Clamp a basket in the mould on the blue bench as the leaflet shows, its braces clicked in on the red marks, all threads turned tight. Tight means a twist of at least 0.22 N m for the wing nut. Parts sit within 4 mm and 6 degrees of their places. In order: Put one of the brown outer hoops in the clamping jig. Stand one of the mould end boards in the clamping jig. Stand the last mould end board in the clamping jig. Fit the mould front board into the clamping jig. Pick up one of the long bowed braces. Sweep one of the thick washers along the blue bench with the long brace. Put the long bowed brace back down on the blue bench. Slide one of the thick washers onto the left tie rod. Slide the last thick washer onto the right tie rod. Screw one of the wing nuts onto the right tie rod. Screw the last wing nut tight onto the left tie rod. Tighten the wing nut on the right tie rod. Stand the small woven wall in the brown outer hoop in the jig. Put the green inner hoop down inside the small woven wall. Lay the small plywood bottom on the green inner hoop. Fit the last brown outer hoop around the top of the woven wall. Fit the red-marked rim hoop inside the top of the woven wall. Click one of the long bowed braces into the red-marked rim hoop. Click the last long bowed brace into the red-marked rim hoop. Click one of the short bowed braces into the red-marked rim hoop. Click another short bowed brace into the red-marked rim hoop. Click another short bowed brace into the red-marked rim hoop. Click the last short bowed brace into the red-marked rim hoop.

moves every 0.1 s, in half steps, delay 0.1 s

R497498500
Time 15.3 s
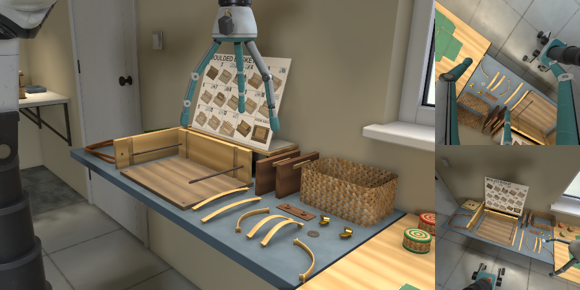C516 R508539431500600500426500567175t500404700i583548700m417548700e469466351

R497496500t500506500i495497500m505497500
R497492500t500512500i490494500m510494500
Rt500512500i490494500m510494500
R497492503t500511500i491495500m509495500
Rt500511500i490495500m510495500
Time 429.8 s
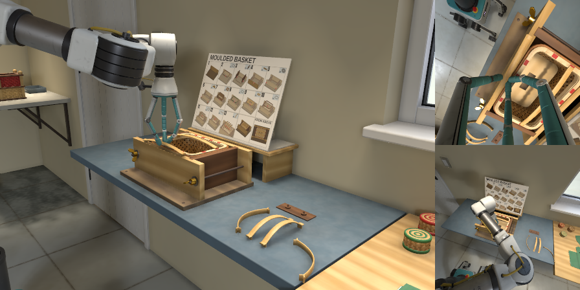C516 R457582541497600498575503566009t500481699i507505699m496505699e448513451

R497486500
R501474504
R521472524
R547480546
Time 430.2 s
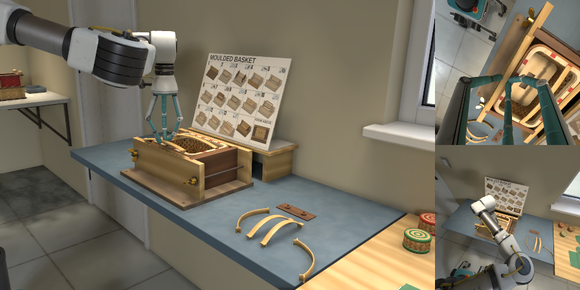C516 R458580541497600498575503566009t500481699i507505699m496505699e449512451

R569490562
R577494565
R554496545i498497499
R527496521
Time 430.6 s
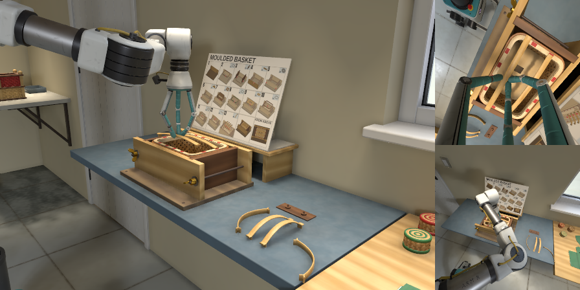C516 R469579551496600498575504566009t500481699i507505699m496505699e450513462

hold
R499496499502500496500
hold
hold
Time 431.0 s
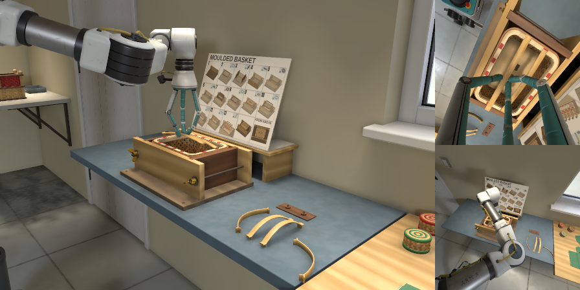C516 R472578552498600498575503566009t500481699i507505699m496505699e450513465

R497498500500500500500
R499504501499502501500
R500514503497506503500
R500520503496508504500
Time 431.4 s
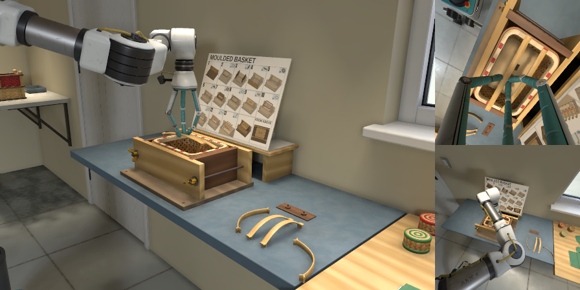C516 R472579553498600498575503566009t500481699i507505699m496505699e450513465

R499520501
R499514499
hold
hold
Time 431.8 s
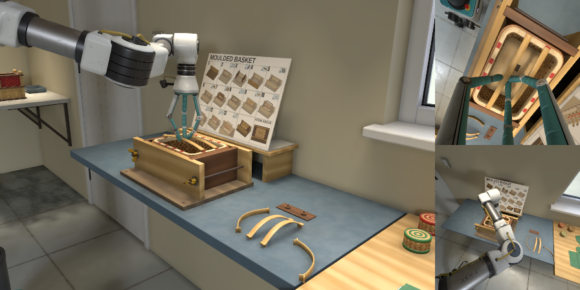C516 R472582553496600496577506563009t500481699i507505699m496505699e449514467

R497498500
hold
Rm502495499
Rt500504499i499498499m502496499
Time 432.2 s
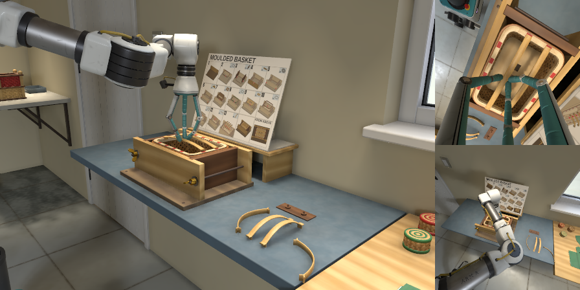C516 R472583553496600496577506563009t500481699i507504699m496504699e449515467

Rt500501500i500499500m501499500
Rt500499500i501500500m500501500
Rt500499500i501501500m499501500
Rt500498500i502501500m498501500
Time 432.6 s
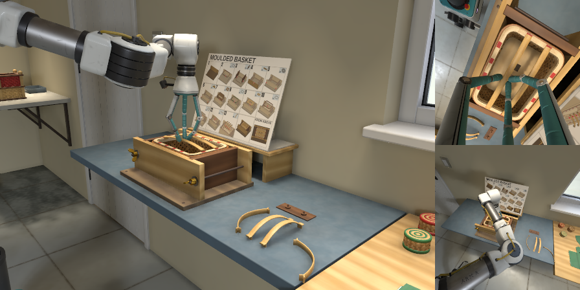C516 R472583553496600496577506563011t500480700i508505699m496505699e449515467

Rt500498500i502501500m497501500
Rt500496500i506503500m494503500
Rt500498500i508504500m489505500
Rt500499500i507504501
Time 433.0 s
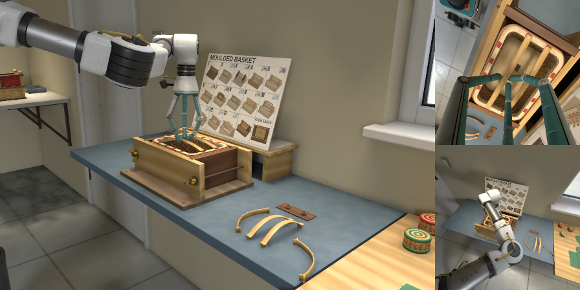C516 R472583553496600496577506563020t500476700i512507699m491507699e449515467

Rt500502500m494502500
R497496500t500504500
R497484500t500503500i501500500m499500500
R496474498
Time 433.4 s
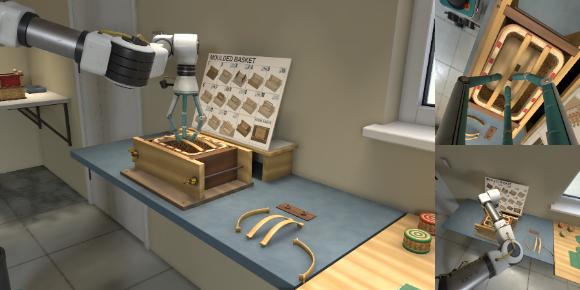C516 R472583553496600496577506563028t500479700i517510700m483510699e449515467

R485474489503498495500e504484472
R476484479508494491500e503488452
R476494479
hold
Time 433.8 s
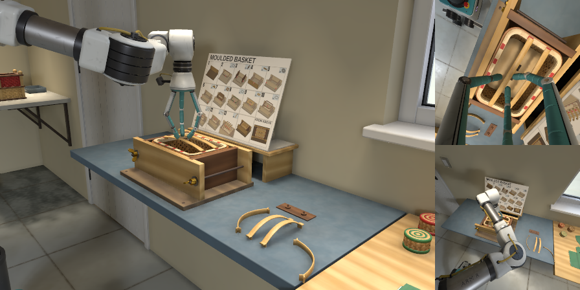C516 R470579551499600499576501565028t500479700i518510699m483511699e450513463

R492498497
hold
hold
hold
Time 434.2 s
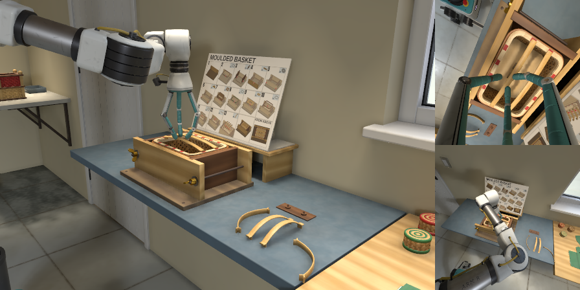C516 R469580550500600500576500565028t500479700i518510699m483511699e450512460

R496502498500500497500i499500500
R494508500t500512496i485492495m514491495
R494514500t500502500i498499500m501499500
R494516500t500507498i491495497m508495497
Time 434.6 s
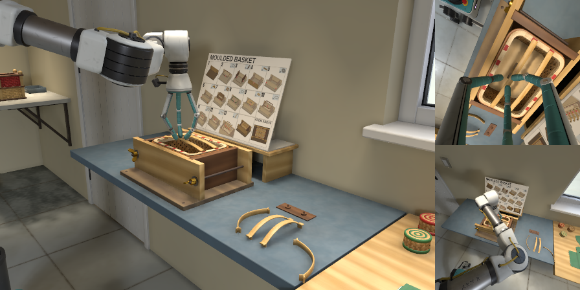C516 R469581550501600500576500565012t500486697i510506697m489506697e450513460

R496516498t500519493i477486489m523487490
R496520498t500502500i498499500m503499500
R496522498t500492504i510506505m491506505
R495526497m490507505
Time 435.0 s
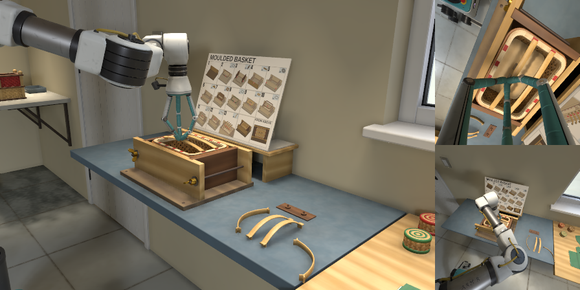C516 R469582550501600500576499565000t500491697i504501695m495502695e449514460

Ri511508506m488508506
Rt500499500i513508506m487509506
R497526497i515509507m486510507
Ri517510508m484511508
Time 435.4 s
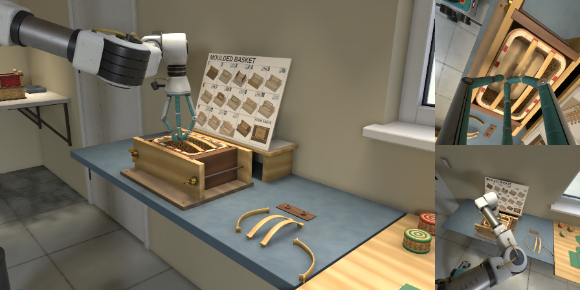C516 R469582550502600501576498565006t500484700i505503695m494503695e449514460

Ri518510508m482512508
Ri520511508m480513508
R497524497t500499500i523511508m478514508
R500496497t500493500i530515508m470518508
R504464496497498503500i532516508m469518508
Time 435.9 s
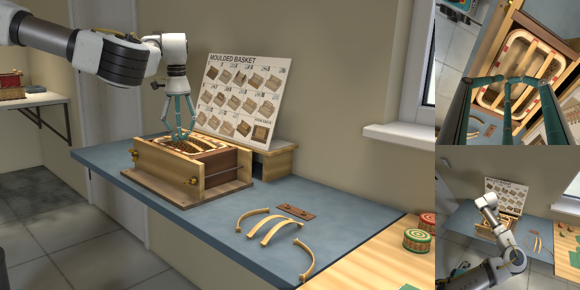C516 R469582550502600501576498565009t500484700i506505696m493505696e449514460

R527456470497494503500i530515506m471516506
R555462435499490501500i512506501m494502500
R573476402499484499500i489494497m513492497
R580490388499480499500i482491496m517489496
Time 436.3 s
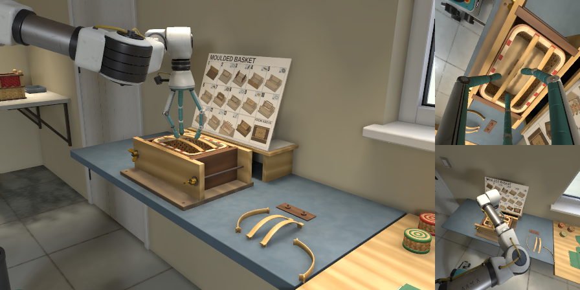C516 R473577546501600499574500567062t500477700i539521704m462523704e450511457

R584500390499478499500i484492497m513492497
R585508391499474499500i492496498m506496498e491470433
R584516390497470500500
R581522390497464500500
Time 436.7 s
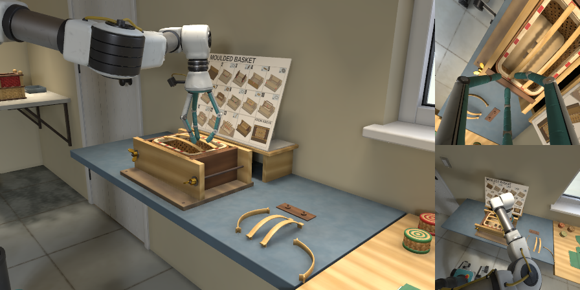C516 R486577529501600499566500575036t500477700i522513700m478512700e449506444

R578532392496454498500
R578542395496442498500
R578548398495426497500
R576552399493412498500
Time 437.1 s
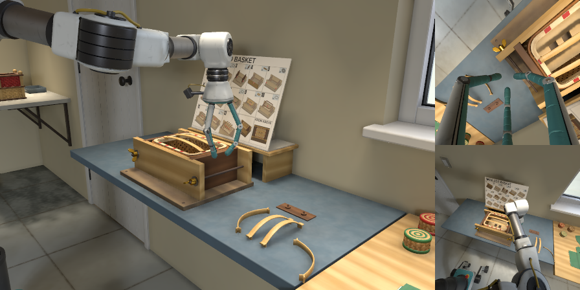C516 R502582508502600498543501590033t500477700i520511699m480511699e447503435

R576554399493402498500
R575552398492402500500
R575552395492408500500
R574552396493416501500
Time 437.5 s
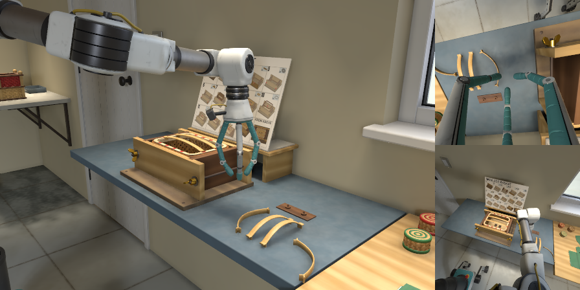C516 R516592491503600496491505600033t500477700i520511699m480511699e445504433

R574552396493428501500
R572548398494438500500e507522534
R552534424496458498500e507516532
R528514456e507508523
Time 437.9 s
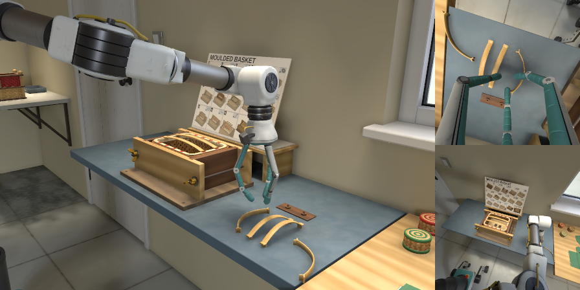C516 R530602473504600494449508586033t500477700i520511699m480511699e446507435

hold
R497496497499498499500
hold
hold
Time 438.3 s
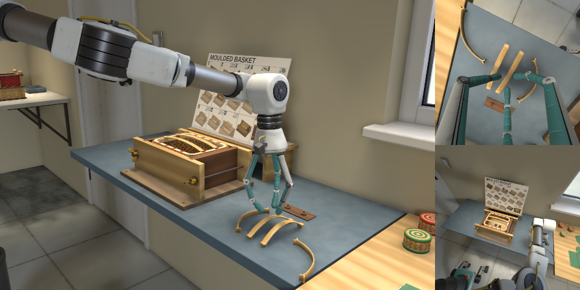C516 R534604467505600493441508580033t500477700i520511699m480511699e446507437

R493518501
R489534502
R490534504
R493518501
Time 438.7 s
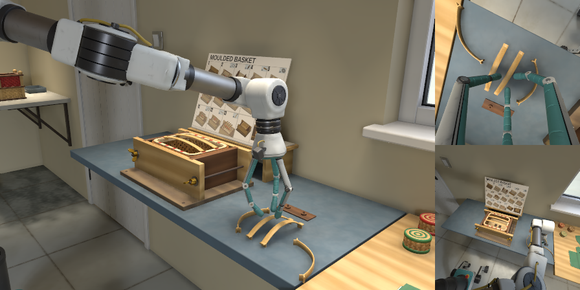C516 R533607467506600493441509580033t500477700i520511699m480511699e446508437

hold
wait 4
R494494500
hold
hold
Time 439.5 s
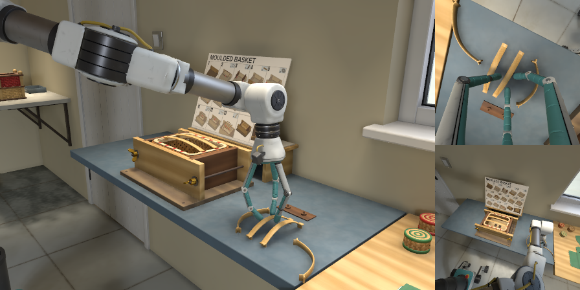C516 R533609468506600493441509580033t500477700i520511699m480511699e446509438

hold
Rt500503500i498499500m502499500
Rt500505500i496498500m504498500
Rt500505500i496498500m504498500
Rt500505500i496498500m504498500
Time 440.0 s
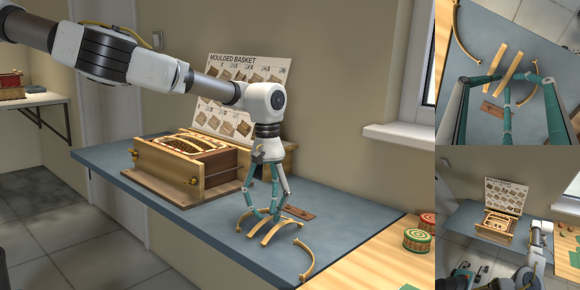C516 R533609468506600493441509580029t500480700i518511699m482510699e446509438

Rt500505500i496498500m504498500
Rt500505500i496498500m504498500
R496496501t500500499i496497500m500499500
Rt500499500i496497500m499500500
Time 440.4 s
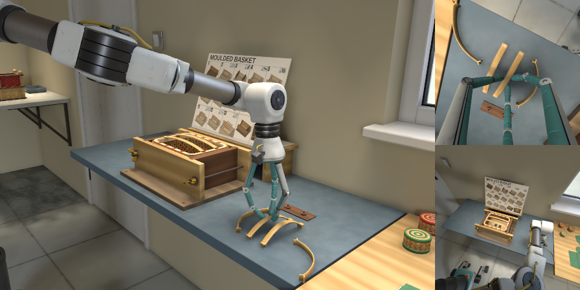C516 R533609468506600493441509580019t500484700i514509700m486509700e446509438

Ri496496500
Rt500504499i498498499m503498499
Rt500507498i497497498m506496498
Rt500507498m506496498
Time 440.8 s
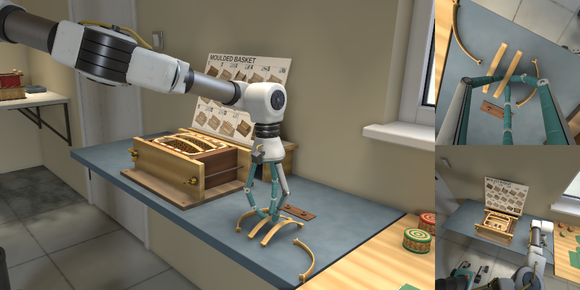C516 R533609468506600493441509580018t500483700i510507700m486509699e446509438

Ri497496498m503497499
Rt500505499
Rm501497500
hold
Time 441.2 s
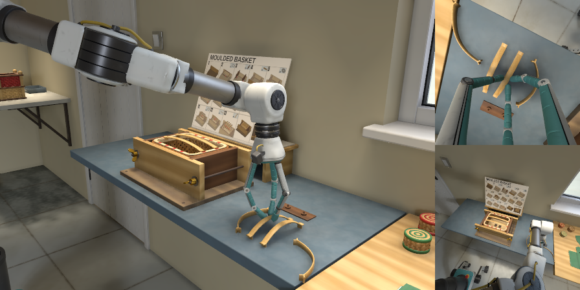C516 R533609468506600493441509580015t500484700i510507699m489508699e446509438

Ri499495499m501496499
R496486501
R493472504
R480450520
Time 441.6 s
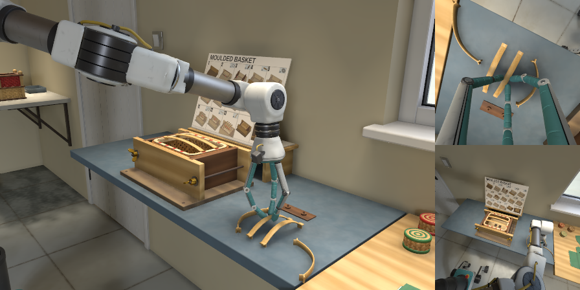C516 R533609468505600493441509580015t500484700i510507699m489507699e446509438

R460432549t500506498m500496500
R442418573
R431416588
R427416592
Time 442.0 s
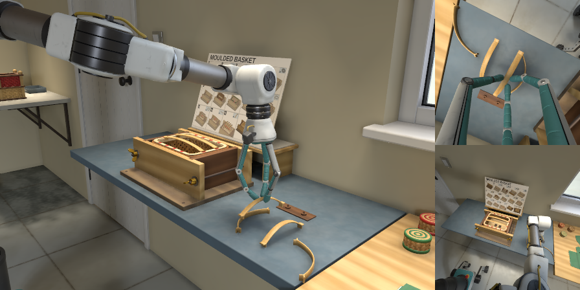C516 R527598476506600493441509580015t500484700i510507699m488507699e445505433

R427418592
R427422595499498501500
R425426596e509488519
R425430599
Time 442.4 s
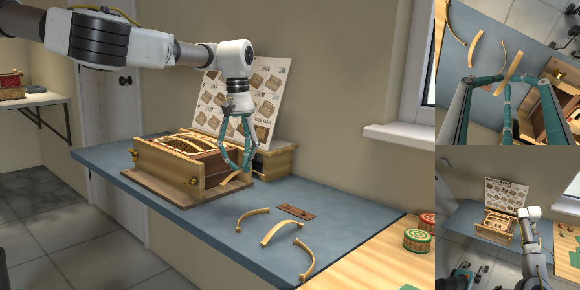C516 R515584492506600493441510580015t500484700i510507699m488507699e445502431

R424434601501498501500
R422442602501496501500
R422448605
R420458609501494501500
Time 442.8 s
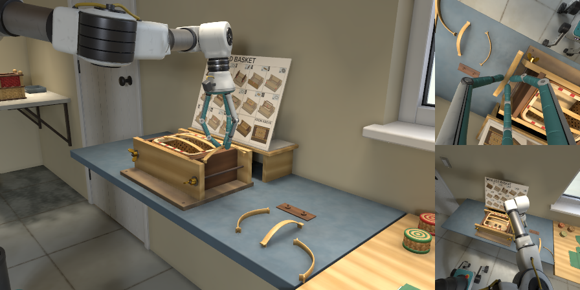C516 R504575507506600493440509579015t500484700i510507699m488507699e447500436

R422466613500494500500
R423478615500494500500
R424488616500494500500e514516581
R424498616
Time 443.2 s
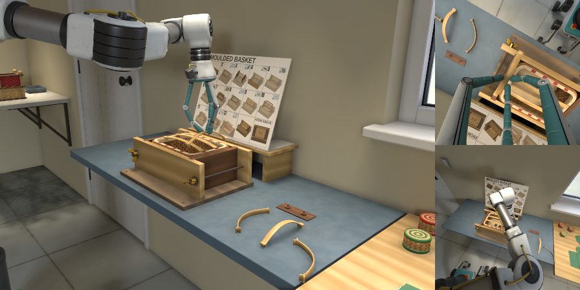C516 R489569529506600493437509577015t500484700i510507699m488507699e450503447

R423506618501494501500
R421512616
R421516616500496500500
R423518615
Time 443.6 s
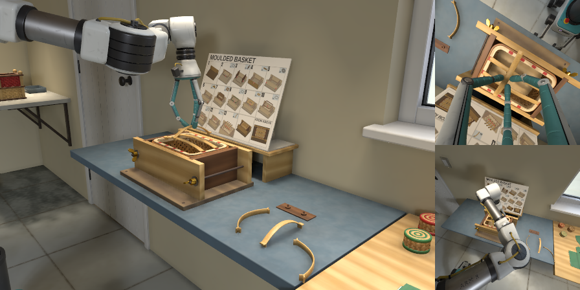C516 R476570549506600494434509575015t500484700i510507699m488507699e451507462

R423518615500498500500
R437514594
R460508557
R482502522
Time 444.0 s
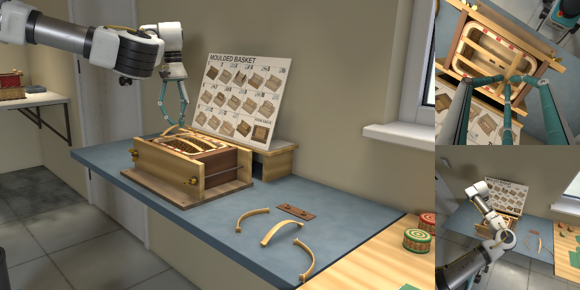C516 R465574567506600493434509574015t500484700i510507699m488507699e450511480

hold
hold
hold
hold
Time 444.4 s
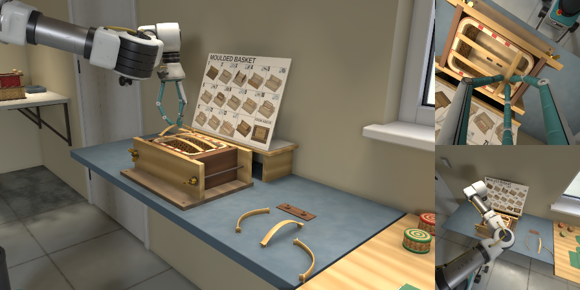C516 R464574569506600493434509574015t500484700i510507699m488507699e449512482

hold
hold
R497498500
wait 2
R501510501500502500500
R504522502501504499500e500502497
R503526500
R501520499
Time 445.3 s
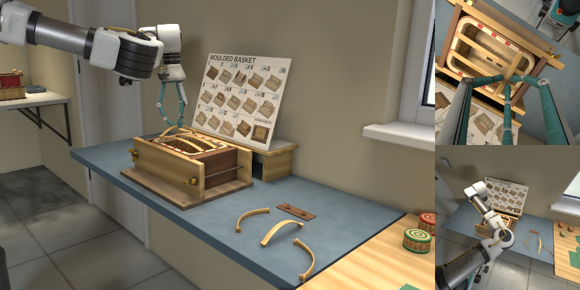C516 R464576569506600494434509575015t500484700i510507699m488507699e449512483

R499510499
hold
hold
hold
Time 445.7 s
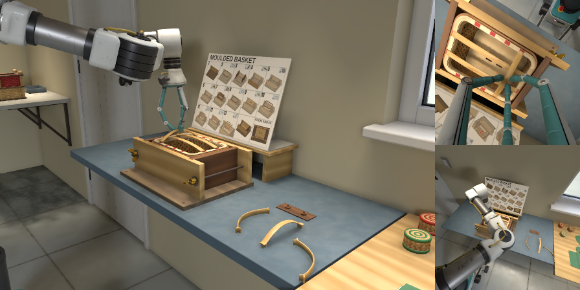C516 R465579569506600494435509576015t500484700i510507699m488507699e449513482

Rt500505499i500497500m500497500
Rt500502500i500499500m500499500
Rt500499500i501500500m499500500
Rt500499500i501501500m499501500
Rt500498500i502501500m498501500
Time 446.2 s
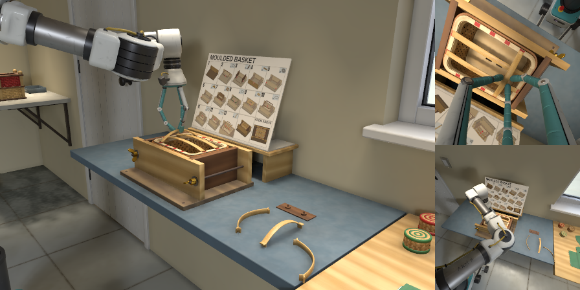C516 R465579569506600494435509576017t500482700i511507699m488507699e449513482

Rt500498500i502501500m497501500
Rt500496500i503502500m496502500
Rt500498499i504502500m496502500
Ri504502500
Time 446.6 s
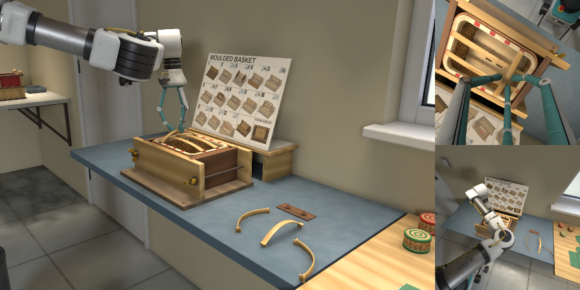C516 R465579569506600494435509576022t500480700i513509699m485509699e449513482

Ri503501500
R497494500t500501500
R497484500
R499472499501500501500i501500500
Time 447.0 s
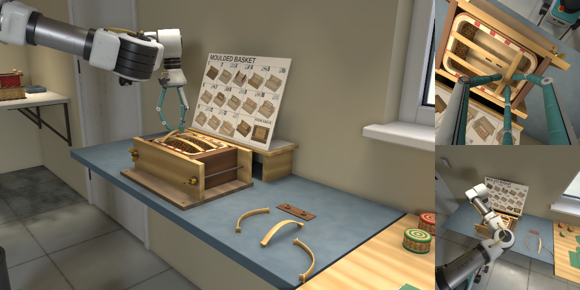C516 R465579569506600494435509576027t500479699i517510699m483510699e449513482

R508474488505500506500
R514482477509500510500
R514492477511500509500
R506496486
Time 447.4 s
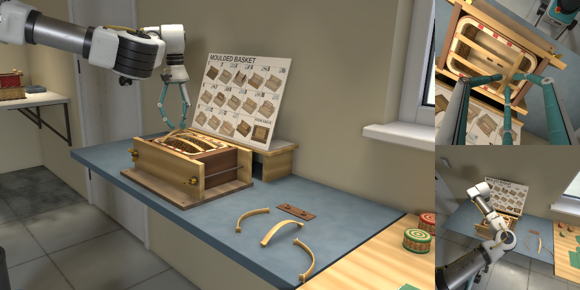C516 R466575567503600497435504576028t500480699i518510699m483510699e450511479

hold
hold
hold
hold
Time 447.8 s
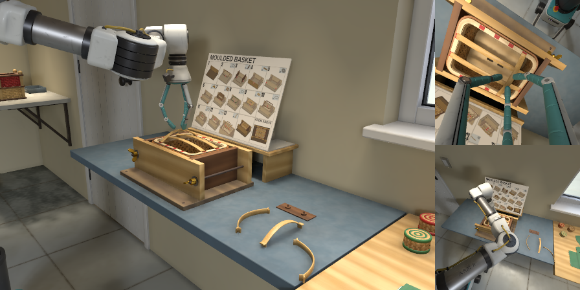C516 R467575566501600500435501576028t500480699i518510699m483510699e450511476

R497502500t500504500i496498500m503498500
R496508501499500501500t500511496i486492495m514492495
R494514500t500501500i499499500m501499500
R494516500t500506499i493496498m507495498
R496516498t500517494i481489491m519489491
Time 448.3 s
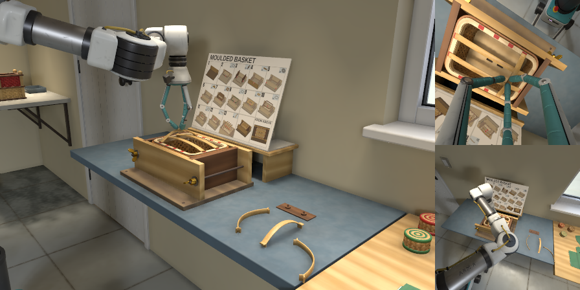C516 R467576566501600499435501576010t500487697i509506697m491506697e450512476

R495520497t500501500i498499500m502499500
R496524496t500491503i509506504m491507504
R496526496i513509506m487509506
R496528496i515510507m486510507
